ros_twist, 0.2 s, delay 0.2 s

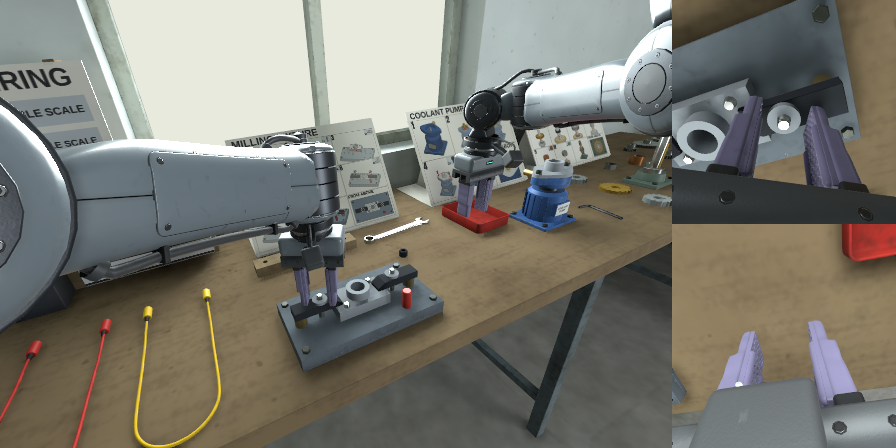R 251 -330 110, 1 0 -100, 1 -100 0, 40. L 191 66 72, 1 0 -100, 50 87 1, 36. Base. Camera -206 190 414, 82 -34 -46, -42 -91 -7

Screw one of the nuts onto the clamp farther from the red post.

right_twist: {linear: {x: 0.000, y: 0.000, z: 0.000}, angular: {x: 0.00, y: 0.00, z: 0.00}}
right_gripper: {position: 0.040}
left_twist: {linear: {x: 0.155, y: 0.001, z: 0.057}, angular: {x: 0.03, y: 0.02, z: 0.26}}
left_gripper: {position: 0.039}
cmd_vel: {linear: {x: 0.000, y: 0.000}, angular: {z: 0.00}}
